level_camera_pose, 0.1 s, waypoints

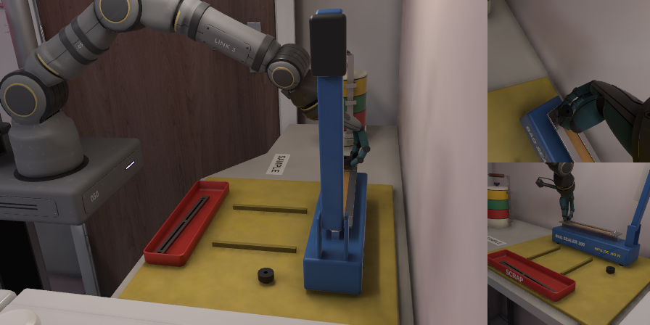R 167 378 887, -2 100 0, 100 2 8, 16, tips 10 26 104, 20 54 104, 3 55 104. Base. Camera 491, -3 39 92, 100 7 0
R542595472498600500600502508016t500500500i500500500m500500500 B500500500

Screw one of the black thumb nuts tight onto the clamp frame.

R542594471499600501573501432001t505516495i497490497m501495499
